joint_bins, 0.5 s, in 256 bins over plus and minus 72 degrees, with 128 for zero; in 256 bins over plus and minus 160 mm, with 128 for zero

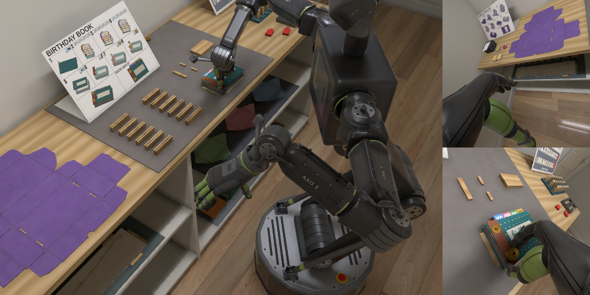R joints 99 55 -122 115 -110 100 -23, 394 -351 860, 0 0 -100, -9 -100 0, 34, tips 15 22 125, 23 71 125, 6 71 125, -10 40 66, -21 39 60. L joints 88 88 -59 119 85 -83 31, 402 391 1098, 0 -1 -100, -100 0 0, 96, tips 15 12 123, 21 -106 124, 4 -106 125, -13 -107 122, -28 -104 102. Torso joints 397. Base. Camera 415 1070 1990, -1 -69 -73, -100 3 -2

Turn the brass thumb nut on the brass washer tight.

130 169 123 154 71 79 28 89 128 128 128 128 128 128 128 128 128 128 128 128 128 128 128 128 128 128 128 128 128 128 255 128 128 128 128 128 128 128 128 128 128 128 128 128 128 128 128 128 128 128
